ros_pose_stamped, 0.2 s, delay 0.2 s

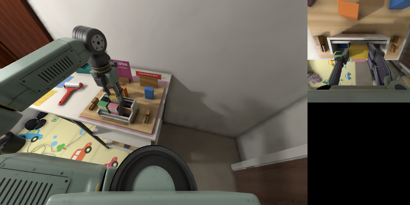R 574 189 134, 0 0 -100, -26 -97 0, 49. Base. Camera 232 0 502, 63 0 -78, 0 -100 0
pose: {position: {x: 0.5738, y: 0.1889, z: 0.1340}, orientation: {x: 0.992, y: -0.129, z: 0.001, w: 0.001}}
gripper: {position: 0.0491}
base: {forward: 0.0000, left: 0.0000, turn_left: 0.000}

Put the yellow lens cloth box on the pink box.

gripper: {position: 0.0641}
base: {forward: -0.0001, left: 0.0001, turn_left: 0.000}
